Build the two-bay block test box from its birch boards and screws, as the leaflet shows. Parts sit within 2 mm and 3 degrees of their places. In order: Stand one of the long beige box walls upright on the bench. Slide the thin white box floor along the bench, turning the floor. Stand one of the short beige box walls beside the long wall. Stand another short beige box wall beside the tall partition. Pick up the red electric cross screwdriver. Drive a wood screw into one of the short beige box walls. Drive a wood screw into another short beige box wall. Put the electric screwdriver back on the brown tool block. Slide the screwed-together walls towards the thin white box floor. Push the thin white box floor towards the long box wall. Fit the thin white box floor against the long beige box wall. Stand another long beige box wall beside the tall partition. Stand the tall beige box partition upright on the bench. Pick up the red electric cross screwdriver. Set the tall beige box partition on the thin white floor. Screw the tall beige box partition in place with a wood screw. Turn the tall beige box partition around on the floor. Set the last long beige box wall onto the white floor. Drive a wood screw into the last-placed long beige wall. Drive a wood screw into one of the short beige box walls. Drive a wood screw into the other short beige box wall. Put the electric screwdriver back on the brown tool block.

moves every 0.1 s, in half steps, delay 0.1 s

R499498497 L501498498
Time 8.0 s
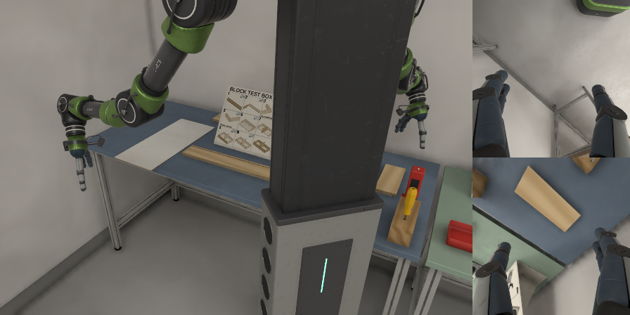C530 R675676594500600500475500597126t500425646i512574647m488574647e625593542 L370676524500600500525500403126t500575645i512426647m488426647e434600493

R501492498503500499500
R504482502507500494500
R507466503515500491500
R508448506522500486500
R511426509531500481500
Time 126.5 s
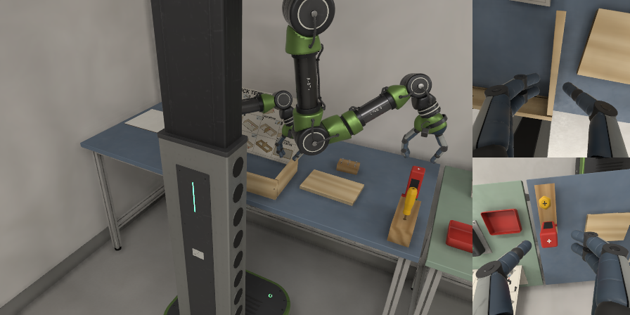C530 R651656520499600501413499550062t500460645i512538646m488539646e558636520 L552694588490599504587510453036t500527645i512474646m488474646e458636575

R512526523
hold
hold
hold
hold
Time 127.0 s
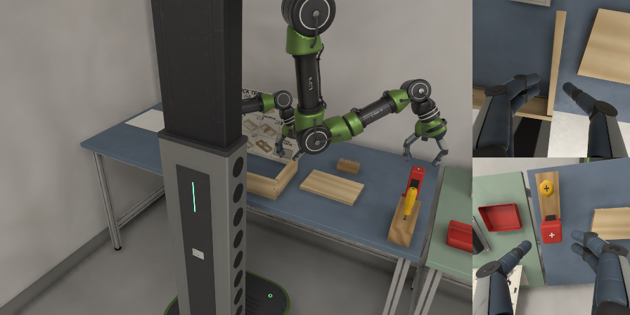C530 R653661524500600500413500550062t500460645i512538646m488539646e558636520 L552694588490599504587510453036t500527645i512474646m488474646e457636575

R498514499
R498530499
R496548498498498499500
R496560500499498497500
R496570500
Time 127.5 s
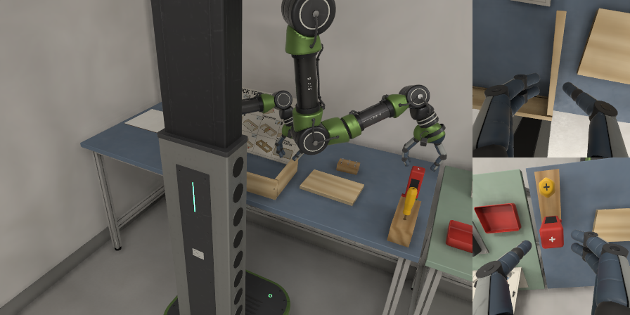C530 R653668524500600500413500549062t500460645i512538646m488539646e556636520 L552694588490599504587510453036t500527645i512474646m488474646e457636575

R496576500
R496576498
R498574499
R498568499
R498558499
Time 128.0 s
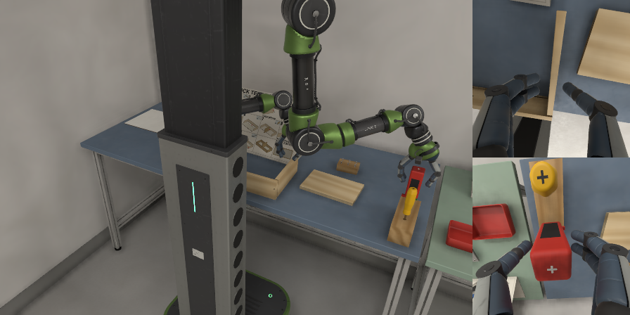C530 R653684524501600500413501549062t500460645i512538646m488539646e553636519 L552694588490599504587510453036t500527645i512474646m488474646e457636575

R496544500
R496532500
R496520498
R498512499
hold
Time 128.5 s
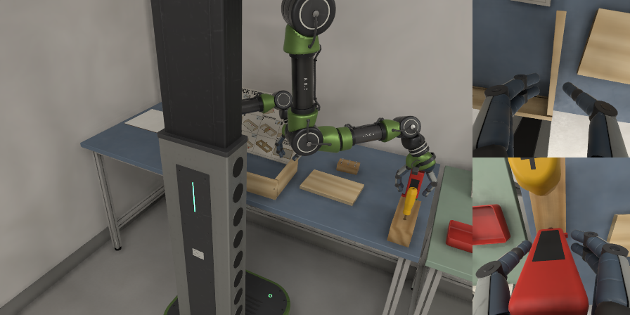C530 R653692524501600500413501549062t500460645i512538646m488539646e552636519 L552694588490599504587510453036t500527645i512474646m488474646e457636575

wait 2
Rt500504500i500496500m500496500
Rt500505500i500495500m500495500
Rt500505500i500495500m500495500
Rt500505500i500495500m500495500
Rt500505500i500495500m500495500
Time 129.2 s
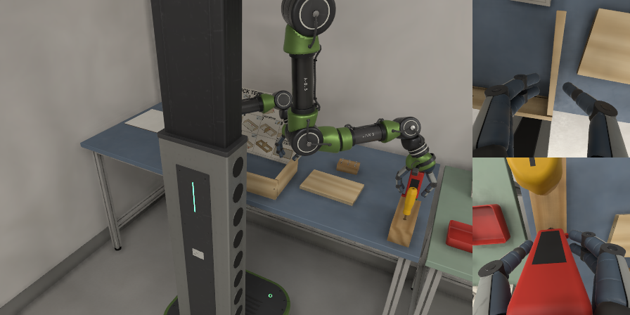C530 R653692524501600500413501549053t500465645i512534647m488534647e552636519 L552694588490599504587510453036t500527645i512474646m488474646e457636575

Rt500505500i500495500m500495500
Rt500505500i500495500m500495500
Rt500505500i500495500m500495500
Rt500505500i500495500m500495500
Rt500501500i500499500m500499500
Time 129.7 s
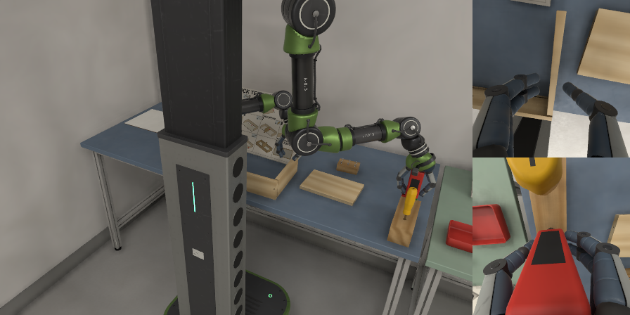C530 R653692524501600500413501549039t500471646i512528647m488528647e552636519 L552694588490599504587510453036t500527645i512474646m488474646e457636575

Rt500516495i500488497m500488497
Rt500532486i500475491m500476491
Rt500541477i500466486m500466486
hold
Ri500465485
Rm500466486
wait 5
R496496498
hold
hold
R496486500
R496476500
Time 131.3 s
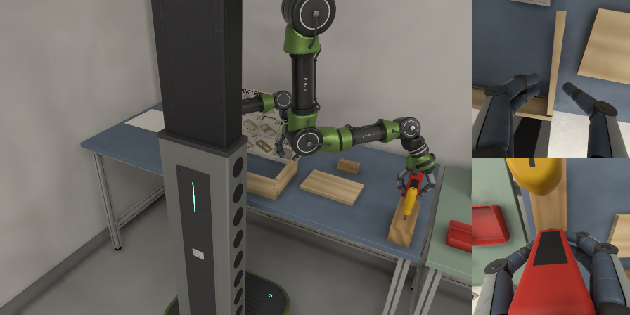C530 R653692524501600500413501549035t500474644i512526646m488526646e552636519 L552694588490599504587510453036t500527645i512474646m488474646e457636575

R497460501
R496450498
R496436498
R496430498
R498422499
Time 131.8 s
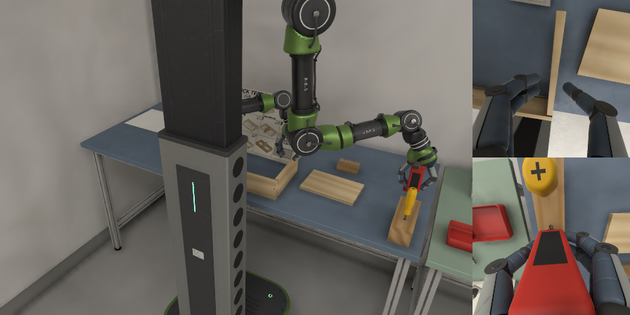C530 R653683524501600500413501549035t500474644i512526646m488526646e552636519 L552694588490599504587510453036t500527645i512474646m488474646e457636575

R498418499
R498414499
R496416500
R496426500
R496442500
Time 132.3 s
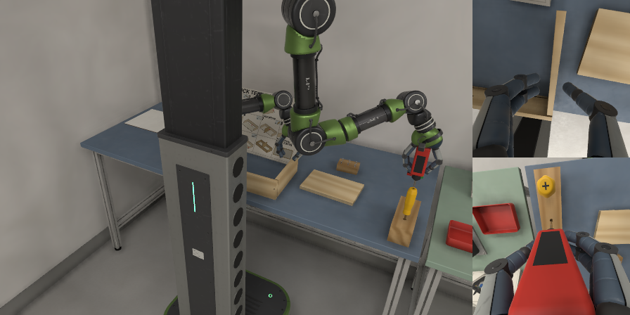C530 R653666524501600500413501549035t500474644i512526646m488526646e556636520 L552694588490599504587510453036t500527645i512474646m488474646e457636575

R496464498
R498480499
hold
hold
hold
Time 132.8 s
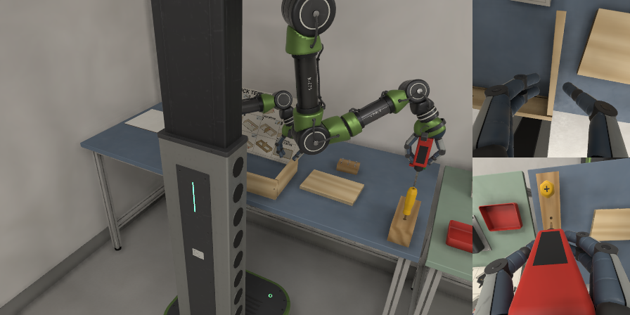C530 R653660524501600500413501549035t500474644i512526646m488526646e557636520 L552694588490599504587510453036t500527645i512474646m488474646e457636575

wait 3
R496498498
hold
Rt500539480m500466485
hold
hold
R490500517500494500500
R483502538500488500500
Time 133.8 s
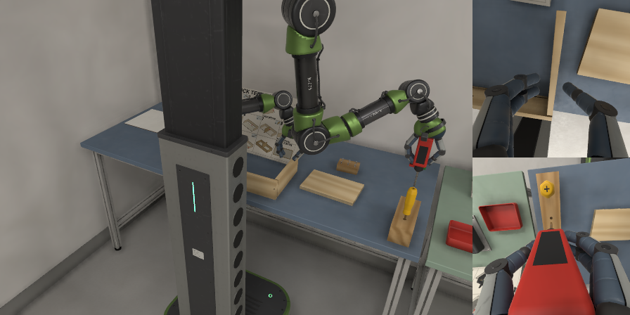C530 R653661525501600500413501549035t500474644i512526646m488526646e557636520 L552694588490599504587510453036t500527645i512474646m488474646e457636575

R473508569500480500500
R464512589500472500500
R458516608500466500500
R454518622500462500500
R451520627502460501500
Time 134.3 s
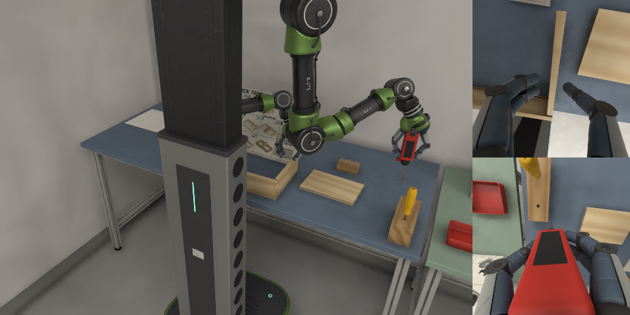C530 R646664544501600499404501530035t500474644i512526646m488526646e552636520 L552694588490599504587510453036t500527645i512474646m488474646e457636575

R450520631502458501500
R450520631502458501500
R450520631502458501500
R450520631502458501500
R451520634502458501500
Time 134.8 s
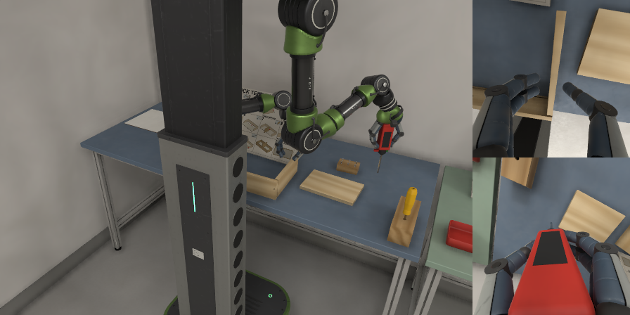C530 R636670573501600499400501499035t500474644i512526646m488526646e551636522 L552694588490599504587510453036t500527645i512474646m488474646e457636575

R451520634502458501500
R451520634502458501500
R452520632502458501500
R452520630502460501500
R454518622502462501500
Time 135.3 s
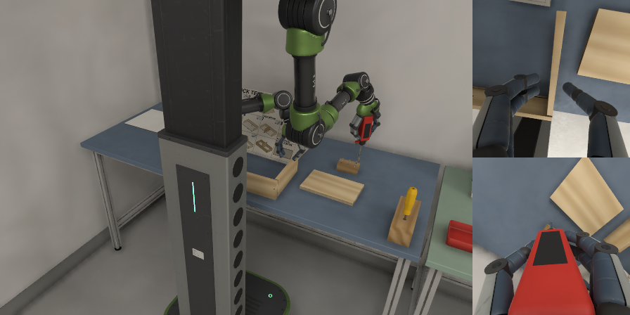C530 R625675601500600499405500468035t500474644i512526646m488526646e556635530 L552694588490599504587510453036t500527645i512474646m488474646e457636575

R458514613502464501500
R465512592502470501500
R473508569502478501500
R484502541
R492498518502494501500
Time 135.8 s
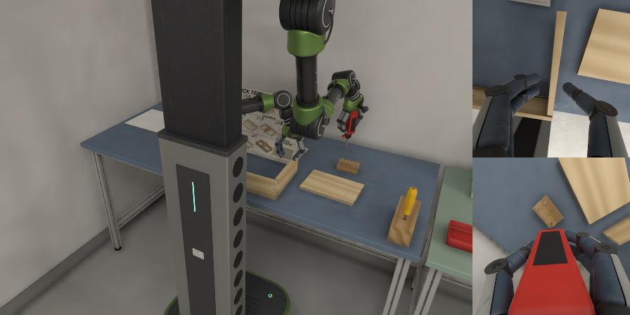C530 R619678620500600499414499450035t500474644i512526646m488526646e559633538 L552694588490599504587510453036t500527645i512474646m488474646e457636575

hold
hold
hold
hold
R498500499
R498504499
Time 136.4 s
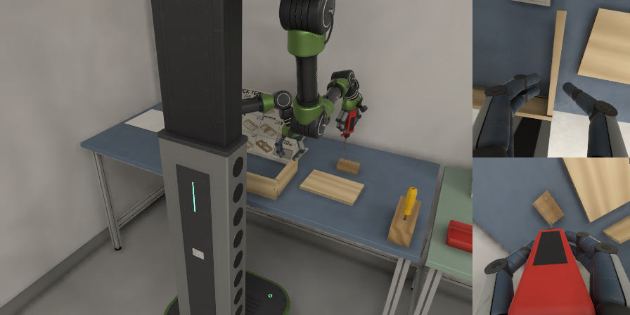C530 R618678621499600500414499449035t500474644i512526646m488526646e559633539 L552694588490599504587510453036t500527645i512474646m488474646e457636575

R498510499
R499514497500502500500
R499516497
R501516498
R500514500
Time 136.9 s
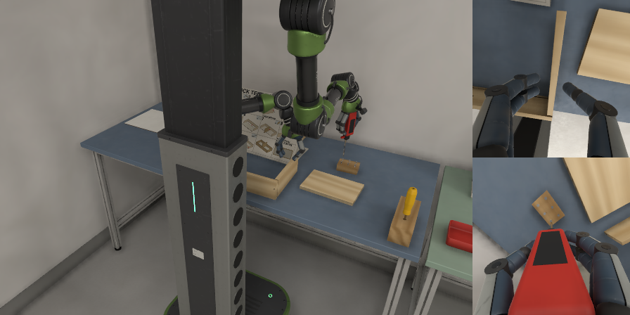C530 R619682621499600500414499449035t500474644i512526646m488526646e559633538 L552694588490599504587510453036t500527645i512474646m488474646e457636575

R498510499
R498506499
R496506498
R498506499
R498508499
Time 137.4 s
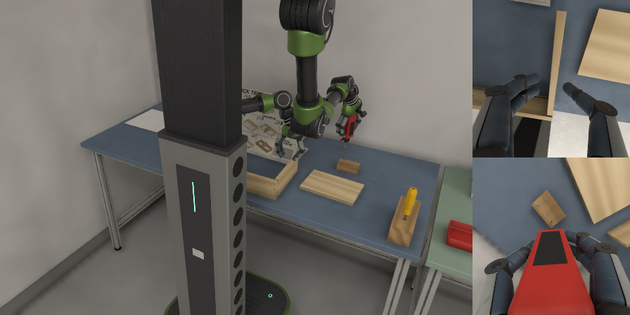C530 R619684621499600500414499449035t500474644i512526646m488526646e559633538 L552694588491599504587510453036t500527645i512474646m488474646e457636575

hold
hold
R497510497
hold
R497504497
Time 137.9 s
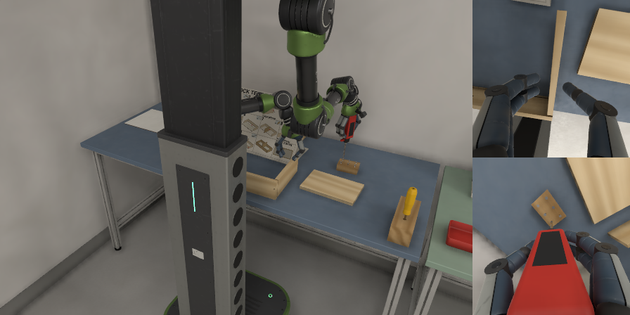C530 R619685621499600500414499449035t500474644i512526646m488526646e559633539 L552694588491599504587510453036t500527645i512474646m488474646e457636575

hold
R497500497
R497496497
R497488497
R498478499
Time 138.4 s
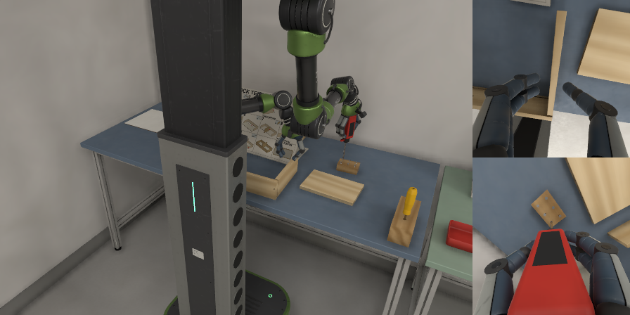C530 R619685621499600500414499449035t500474644i512526646m488526646e559634538 L552694588491599504587510453036t500527645i512474646m488474646e457636575

R498468499
R498460499
R496450498
R498440499
R498426499
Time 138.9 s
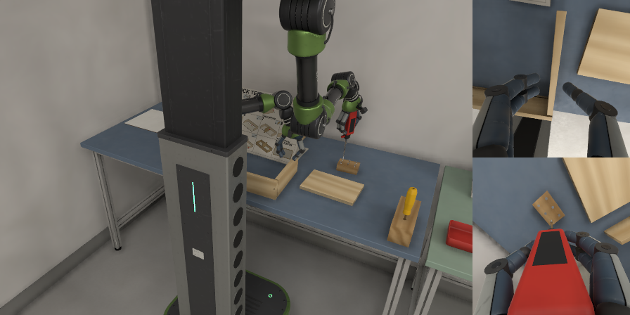C530 R619677621499600500414499449035t500474644i512526646m488526646e559633539 L552694588491599504587510453036t500527645i512474646m488474646e457636575

R498414499
R498408499
R497408501
R498422499t500538481i500465484
R496438498
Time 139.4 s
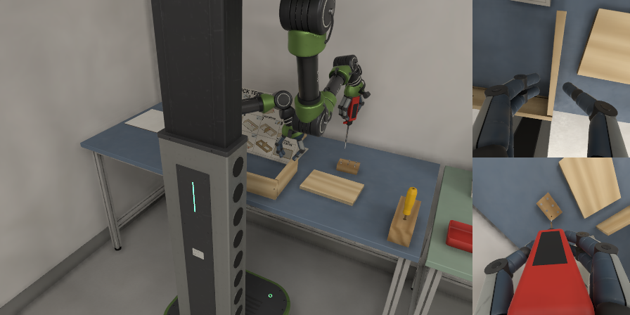C530 R619660621500600500414500449035t500474644i512526646m488526646e561632543 L552694588490599504587510453036t500527645i512474646m488474646e457636575

R496462498
R498480499
R498492499
hold
hold
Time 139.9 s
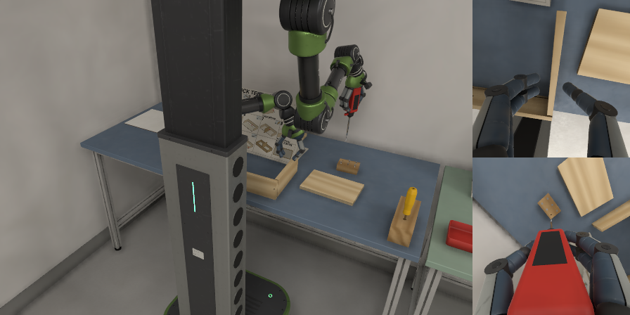C530 R619654621499600500414499449035t500474644i512526646m488526646e562631544 L552694588490599504587510453036t500527645i512474646m488474646e457636575

B499501500
B494505500
B488511500
B482517500
B476523500
B470528500
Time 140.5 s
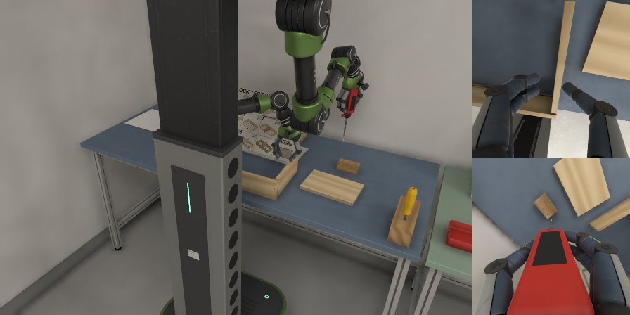C530 R612654619499600500414499449035t500474644i512526646m488526646e552632541 L545694586490599504587511453036t500527645i512474646m488474646e447636572

B465533500
B461537501
B457540501
B454543500
B452545500
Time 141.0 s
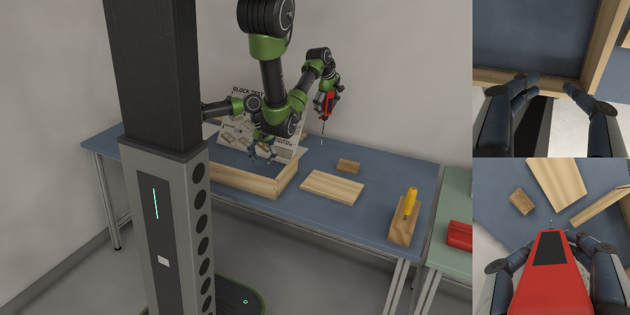C530 R584654611499600500414499449035t500474644i512526646m488526646e524632532 L517694577490599504588510453036t500527645i512474646m488474646e419636563

B450547500
B449548501
B448549501
B449548501
B451546500
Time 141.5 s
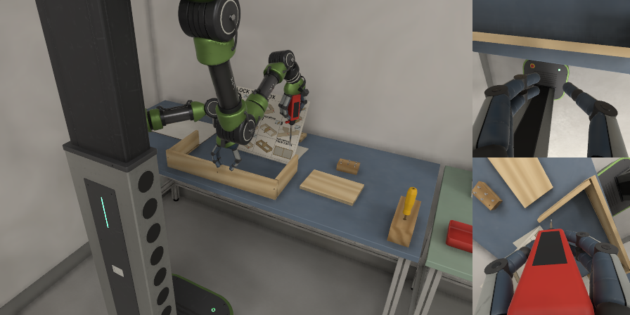C530 R548654600499600500414499449035t500474644i512526646m488526646e488631522 L481694567490599504588510453036t500527645i512474646m488474646e383636552

B453544500
B456542500
B459538500
B464534500
B468529501
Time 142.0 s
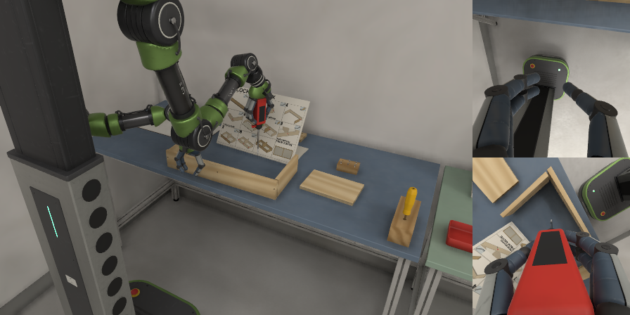C530 R516654590500600500414499449035t500474644i512526646m488526646e457631512 L449694557491599504588510453036t500527645i512474646m488474646e352636543

B474525501
B479519500
B486514500
B492508500
hold
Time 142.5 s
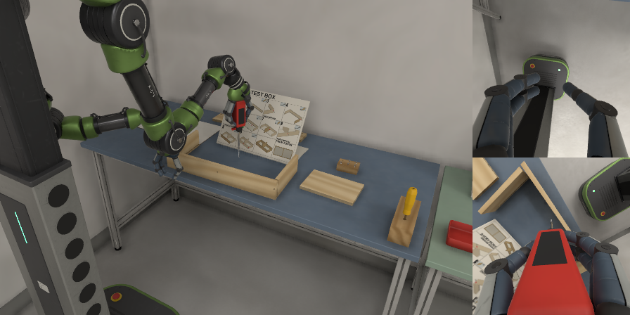C530 R500654586500600500414500449035t500474644i512526646m488526646e444631509 L433693552491599504588510453036t500527645i512474646m488474646e339636539

hold
hold
hold
hold
hold
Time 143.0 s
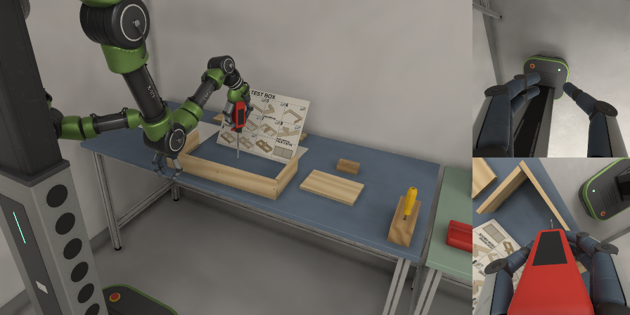C530 R501654586499600500414499449035t500474644i512526646m488526646e444631508 L434694552490599504588510453036t500527645i512474646m488474646e339636538

hold
hold
hold
hold
hold
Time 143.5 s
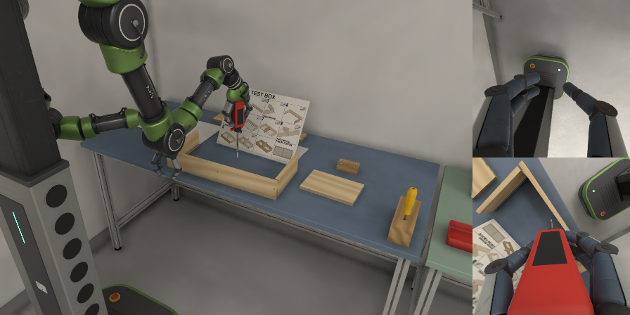C530 R500654586499600500414499449035t500474644i512526646m488526646e444631508 L434694552490599504588510453036t500527645i512474646m488474646e339636538

hold
R484486486499496497500 L497498516503500497500t500499500i500501500m500501500
R469478475499492493500 L498500539509500495500t500495499i500504499m500504499
R446472460497484483500 L496500568515500491500t500498500i500502500m500502500
R423474452494476473500 L495502590519500487500t500501500i500500501m500500501
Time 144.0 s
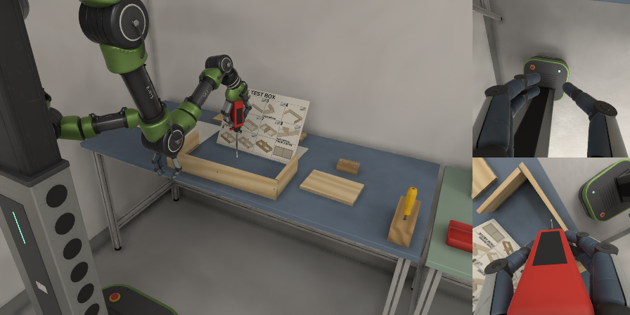C530 R498652583502600499415501447035t500474644i512526646m488526646e441633505 L434694556492599507588510453031t500524645i512476646m488476646e339636539

R398484450490464463500 L495500609523500484500i500499501m500498501
R382496451487454455500 L495500623525502483500i500499500m500499500
R375512457485448450500 L497500633528502482500
R374526463485444445500 L497502637531502481500
R378538469486444443500 L497502637531500481500
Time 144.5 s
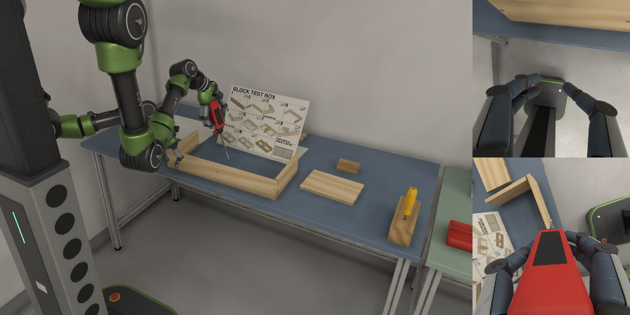C530 R476651573533594497439519423035t500474644i512526646m488526646e428636481 L433694582504597524589508454034t500526645i512475647m488475647e338636540

R380546474486442443500 L498502635531500481500
R383552478486442443500 L498502635530500483500
R386556481486442443500 L496502634530500483500
R387560484485442445500 L498502635531500481500
R388564487485442445500 L497502633529502480500
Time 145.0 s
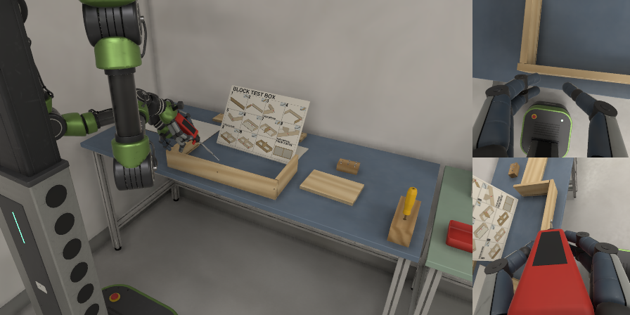C530 R451661568569571511488527404035t500474644i512526646m488526646e435634462 L433695612517588544589505455034t500526645i512475647m488475647e341636544

R391568488483442444500 L496502625528502482500
R392570491486442443500 L497502615524500485500
R396572493486442443500 L498502591521500488500
R398576493486442443500 L497500569516500490500
R401580497483444444500 L497498540
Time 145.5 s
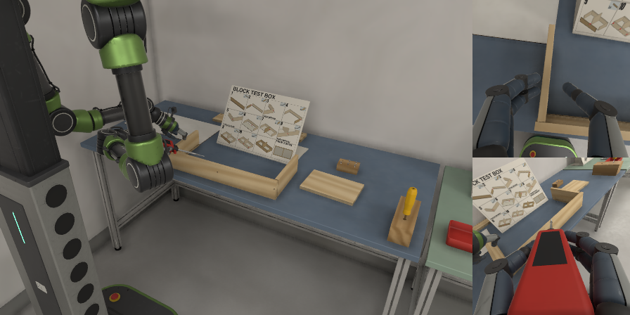C530 R428675567583539540539510408035t500474644i512526646m488526646e443634466 L433695637527577558589503455034t500526645i512475647m488475647e345635551

R403584500483444444500
R407588506483444444500t500538482i500465483m500465484 L498498504503500499500
R411592513483444444500
R422598522484446447500
R433602531485450450500
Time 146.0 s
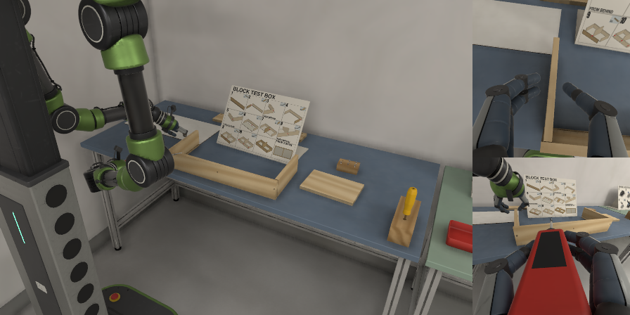C530 R407693569570511570571476433035t500474645i512526646m488526646e437636476 L433695641529574561589502455034t500526645i512475647m488475647e346634552

R452600538488458459500
R469592541489466466500
R485574537492476479500
R497554531492486488500
R500532520495494496500
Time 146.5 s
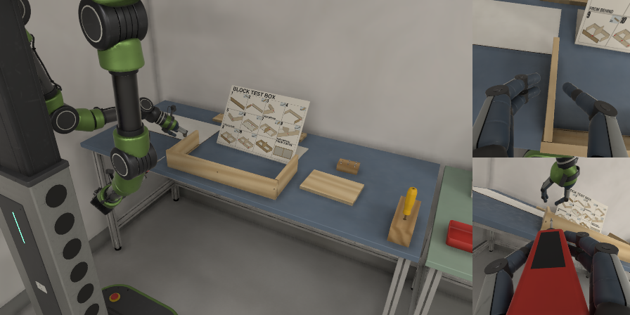C530 R398712577550499587576452456035t500474645i512525646m488526646e423636487 L433695641528574561589502455034t500526645i512475647m488475647e346634552

hold
hold
hold
R501498498
hold
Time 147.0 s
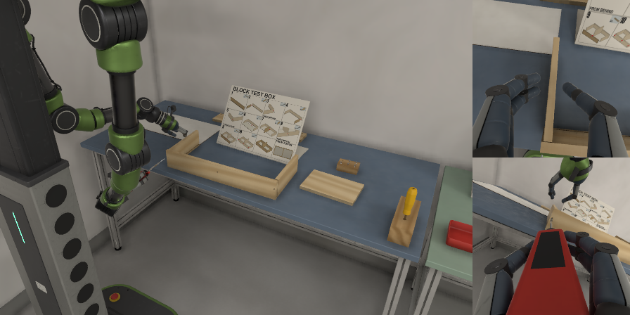C530 R398715579548500588576450458035t500474645i512525646m488526646e421636489 L433695641529574561589502455034t500526645i512475647m488475647e346634552

L505502504
R500498500 L512512517
R502498501 L520524529
R504498502498500499500 L523538537499498502500
R504496502497500501500 L524550539
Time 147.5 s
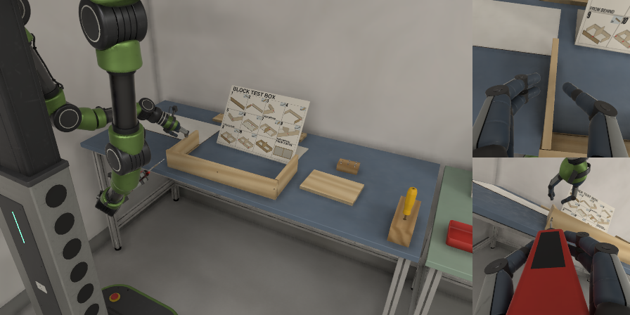C530 R399715580548500588576450458035t500474645i512525646m488526646e422636489 L435698645529574561589502455034t500526645i512475647m488475647e350633557

R505496502497500501500 L521562536
R505496504497500501500 L517566525
R505496504 L509566513
R503496503497500501500 L503560503
R504496502 L498552499
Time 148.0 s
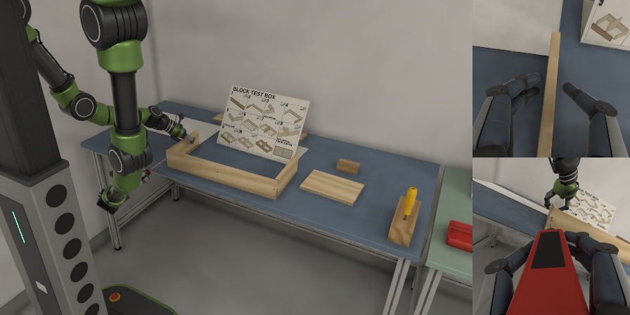C530 R400715581548502587576450459035t500474645i512525646m488526646e423636487 L439712651528575561590503456034t500526645i512475647m488475647e360627569

R504494502497500501500 L499540497
R504496502 L499528497
R504496502 L499520497
L499512497
R502498501498500499500 L498506499
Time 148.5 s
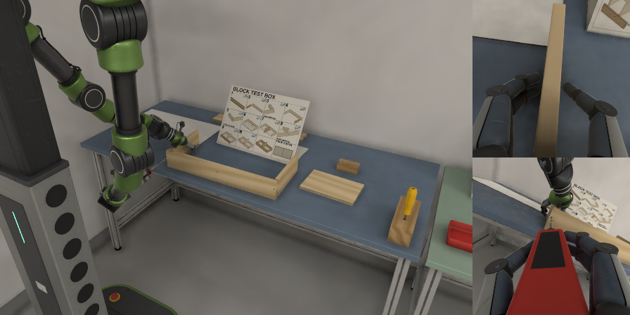C530 R401714581548504587576450460035t500474645i512525646m488526646e425636486 L439720651528574561590503456034t500526645i512475647m488475647e365622575

hold
hold
hold
Lt500496500i500505500m500505500
L497502497
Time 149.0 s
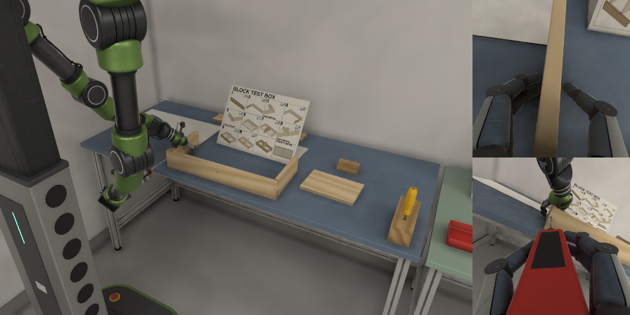C530 R401714582548504587576449460035t500474645i512525646m488526646e425636486 L439720651527575560590503456034t500526645i512475647m488475647e366621576

Lt500496500i500505500m500505500
R498498499t500539481i500466485 Lt500496500i500505500m500505500
Lt500496500i500505500m500505500
Lt500496500i500505500m500505500
Lt500496500i500505500m500505500
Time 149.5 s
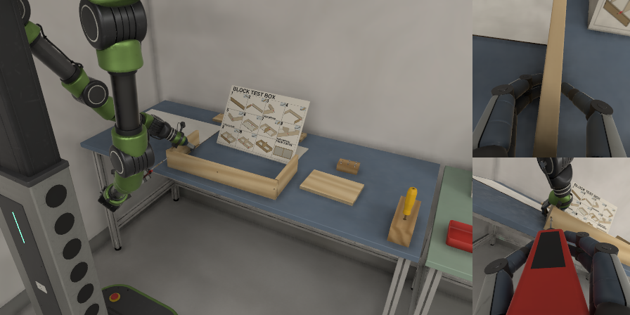C530 R401714582548504587576449460035t500474645i512526646m488526646e425636486 L439720651527576560590503456019t500520645i512483647m488483647e366621577

Lt500496500i500505500m500505500
Lt500496501i500501500m500500499
Lt500496500m500499499
Lt500500499i500502499m500502499
Lt500486493i500515494m500515495
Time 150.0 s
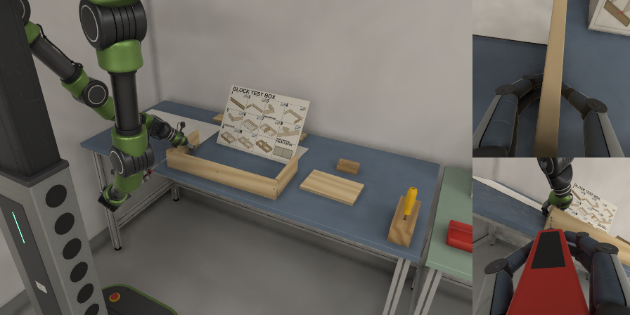C530 R401714582548504587576449460035t500474645i512526646m488526646e425636486 L439720651527576560590503456013t500515646i512485647m488484646e366621577

Lt500472483i500526487m500526488
Lt500463474i500533481m500533482
Lt500464475
hold
Lt500465476
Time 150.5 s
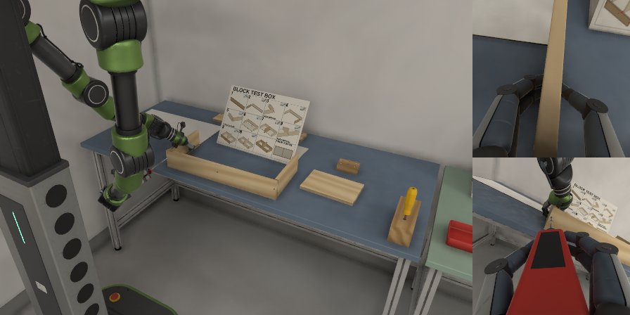C530 R401714582548504587576449460035t500474645i512526646m488526646e425636486 L439721652527576559590503456008t500513644i512487646m488487646e366621577

hold
hold
hold
hold
R503500499
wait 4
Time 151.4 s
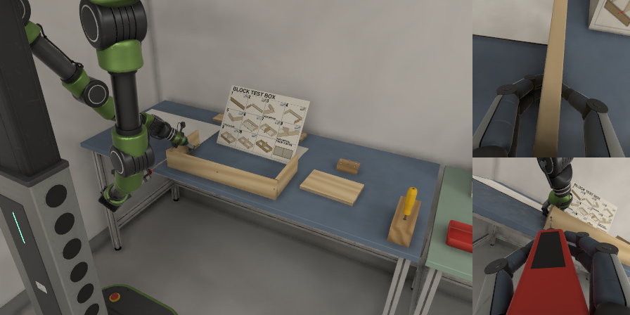C530 R401714582548504587576449460035t500474645i512526646m488526646e425636486 L439721652527576559590503456008t500513644i512488646m488487646e366621577

L498498495
L498496495
L496494494505502498500
L495494496
hold
L495498496503502497500
